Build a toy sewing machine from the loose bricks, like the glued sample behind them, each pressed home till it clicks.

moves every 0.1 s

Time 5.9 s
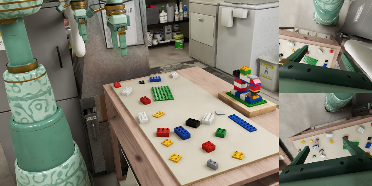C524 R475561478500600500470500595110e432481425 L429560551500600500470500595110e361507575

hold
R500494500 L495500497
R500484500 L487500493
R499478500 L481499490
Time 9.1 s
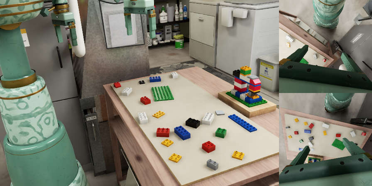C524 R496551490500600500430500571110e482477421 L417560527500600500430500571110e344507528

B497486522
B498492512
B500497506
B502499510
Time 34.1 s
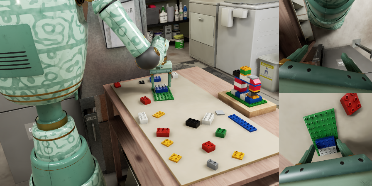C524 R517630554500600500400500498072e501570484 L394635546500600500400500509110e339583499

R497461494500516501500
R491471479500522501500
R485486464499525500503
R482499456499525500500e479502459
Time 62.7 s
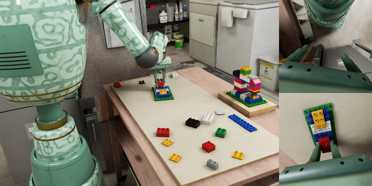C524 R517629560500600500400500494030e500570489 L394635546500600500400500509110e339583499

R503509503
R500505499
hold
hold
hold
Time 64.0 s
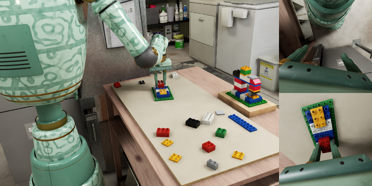C524 R517631560500600501400500495030e499571490 L394635546500600500400500509110e339583499

R500513500
R501516499
R501517499
hold
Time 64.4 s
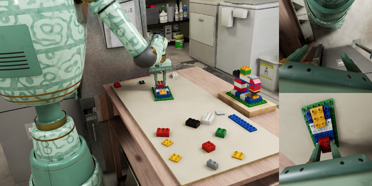C524 R517631560501600501400501495030e499571491 L394635546501600500400501509110e339583499

hold
R500510499
R500504499
R500502499
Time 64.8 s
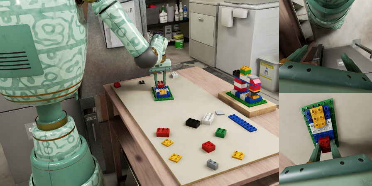C524 R517631560501600501400501495030e499571490 L394635546500600500400500509110e339583499

R500501499500500500510
R500500500
R500500500
hold
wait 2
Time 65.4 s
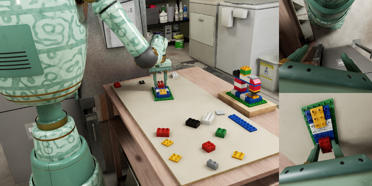C524 R517632560501600501400501495040e499571490 L394635546500600500400500509110e339583499

R500489500
R500477499
R501465497500503500500e506496497
R501456494500506500500e509493495
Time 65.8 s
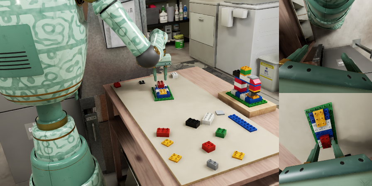C524 R517622560501600501400501497040e501570489 L394635546500600500400500509110e339583499

R503452487499507500500e516487489
R506453478499507501500e523481482
R509460468500507501500e522479470
R512468459500508501503e516478462
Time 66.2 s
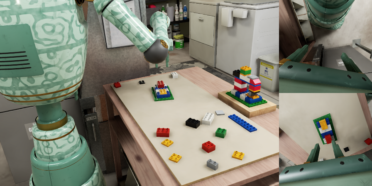C524 R520602551501600501400501508040e510563480 L394635546500600500400500509110e339583499

R513479452499508501500e505483458
R513488449499508500500e493490457
R513494448499508500500e483495458
R514498447499507501500e477498461
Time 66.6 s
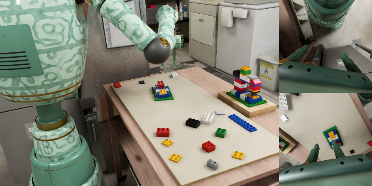C524 R526595529501600501402500520043e507558461 L394635546500600500400500509110e339583499

R513500446499507501500e473500464
R511500445499508500500e470500466
R509500445499508500500e468499469
R508500445499508500500e468499474
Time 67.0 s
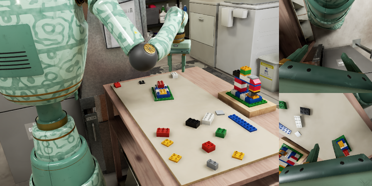C524 R532595506500600501405500531043e495558446 L394635546500600500400500509110e339583499

R508500445499508500500e468500478
R508501444499508500500e469499481
R507501444499508500500e471498484
R506500444499508500500e474498487
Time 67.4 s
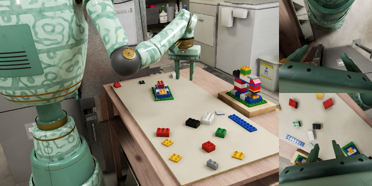C524 R536595482500600501409500542043e481558438 L394635546500600500400500509110e339583499

R506500445500508500500e477499490
R506500445500508500500e481498492
R505500444499508500500e484498494
R504500444499508500500e488498495
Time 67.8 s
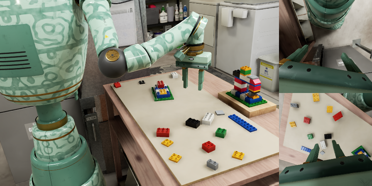C524 R539594457500600501415499552043e473557434 L394635546500600500400500509110e339583499

R504500445499508500500e492498496
R504500445499508500500e496497497
R505500444499508500500e500496497
R504500444499508500500e504496497
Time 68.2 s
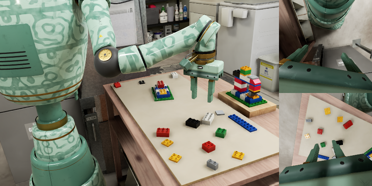C524 R542594433500600501421499562043e471555432 L394635546500600500400500509110e339583499

R504500445500508500500e507495497
R504500447500508499500e510493496
R503500456499508499500e510492496
R502500468499507500500e508493497
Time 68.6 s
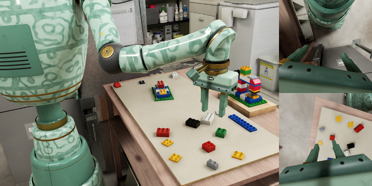C524 R544594411500600501429499571043e476552430 L394635546500600500400500509110e339583499

R501500482499504500500
hold
hold
hold
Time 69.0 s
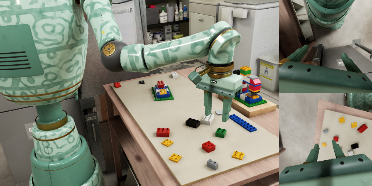C524 R544594407500600501432499573043e477551430 L394635546500600500400500509110e339583499

hold
R500503500e496494492 L500504500e500504500
R500509500e492490485 L500511500e500510500
R499516500e492492485 L499517500e500517500
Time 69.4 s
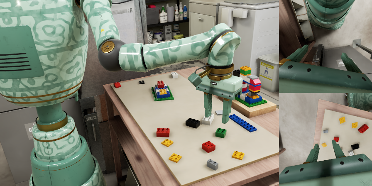C524 R544596407500600500432500573043e475549427 L394638546500600500400500509110e339585499

R499521500500501500500e495496488 L499522499e499520501
R499524500e497499492 L500525499e498521502
R500523500500500500500e499503495 L500524500e499520502
R500520500e500505498 L500521500e500520502
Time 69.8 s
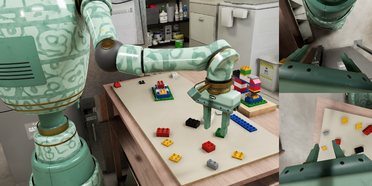C524 R544606407500600500432500574043e474548423 L394648546500600500400500509110e338594500

R500519500e500506499 L500519500499500500500e500520501
R500518500e500507500 L500518501e500520501
R500519500e501507500 L500520501e499520501
R500520500e501507501 L500520500e499520501
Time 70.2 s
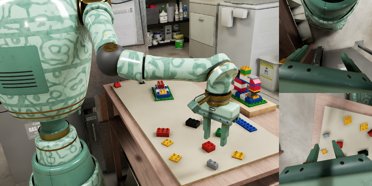C524 R544615407500600500432500573043e475551423 L394657546500600499400500509110e338603500

R500519500e502507502 L500519500e499520500
R500519500e502508502 L500518500e499520500
R500518500e502510503 L500517500501500500500e499520500
R500513500e501511504 L500512501e500519499
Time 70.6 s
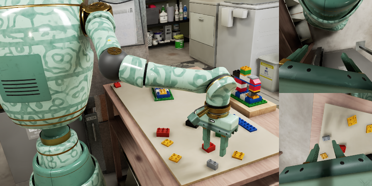C524 R544624407500600500432500573043e476555424 L394666546500600500400500509110e338612501

R500506500 Le501511499
R500501500
hold
R499501500
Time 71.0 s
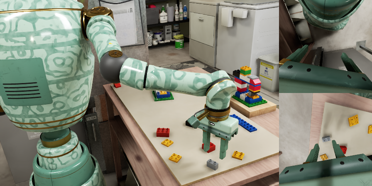C524 R544625407500600500432500573043e476557425 L394667546500600500400500509110e338615500

hold
R500501500
R500508500
R499516501e500519506 Le499500500
